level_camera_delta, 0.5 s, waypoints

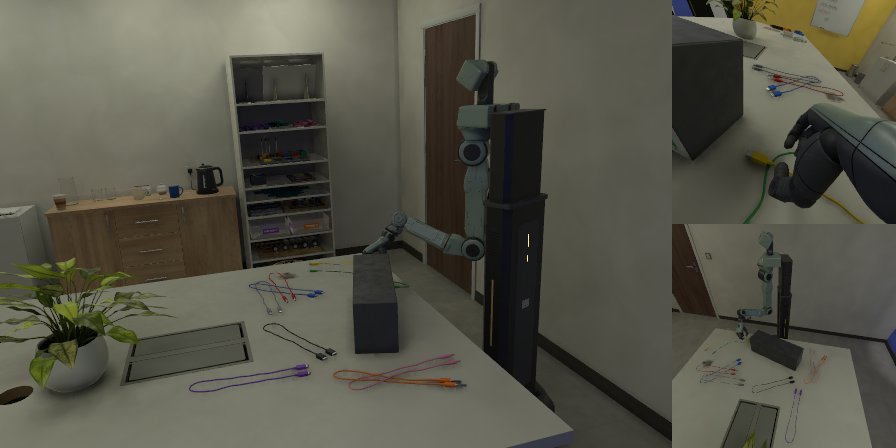R 127 784 2076, 0 93 -36, -100 0 -1, 15, tips 22 33 128, 23 80 130, 8 52 89, -13 48 79. Base. Camera 1574, -1 26 97, 100 5 0

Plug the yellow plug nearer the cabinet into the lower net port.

R498521469500473500501t500499500i500501500m500500500r500500500 B500500500
